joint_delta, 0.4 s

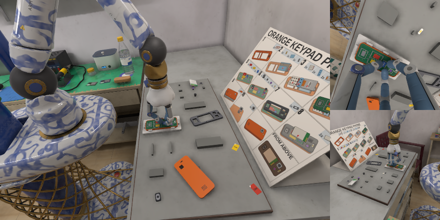R joints -23 27 -38 127 29 35 -27, 414 -66 45, 0 0 -100, 99 -16 0, 12, tips 0 -14 147, 12 7 147, -12 7 146. Torso joints 456. Base. Camera 373 -513 453, 8 77 -63, 97 -21 -12

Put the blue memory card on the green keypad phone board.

R495494494499493506506501t500500500i500500500m500500500 B500500500
